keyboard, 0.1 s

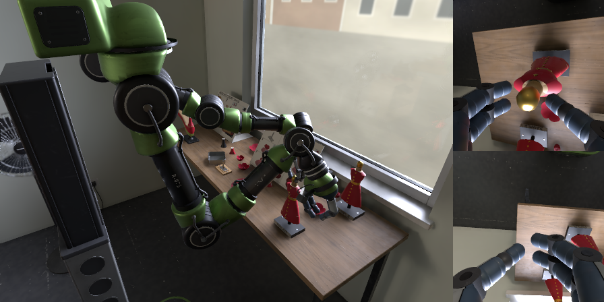R 255 550 602, 13 98 11, -66 0 75, 7, tips 0 -13 145, 12 11 146, -12 11 147. L 271 659 943, 11 95 -28, -36 30 88, 39, tips 0 28 145, 12 -28 146, -12 -28 147. Base. Camera 1737, -1 49 87, 100 2 0

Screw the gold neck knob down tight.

L> x20 thumb 0 -3 0 index 0 3 0 middle 0 4 0
